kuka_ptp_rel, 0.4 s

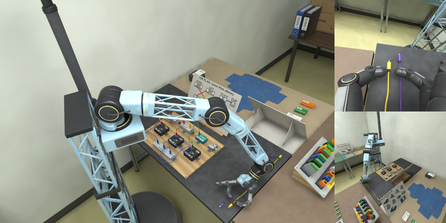R joints 19 96 -9 54 -18 74 -124, 554 -350 38, -75 -18 -64, -35 93 15, 17, tips 0 -21 158, 30 125 157, 0 20 160, -30 124 157. Torso joints 848. Camera 99 -960 1393, 17 74 -66, 94 -32 -11

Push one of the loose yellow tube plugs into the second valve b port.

PTP_REL {A1 0.35, A2 1.90, A3 0.03, A4 -2.90, A5 0.17, A6 1.67, A7 -0.39}
GRIP(17.6)
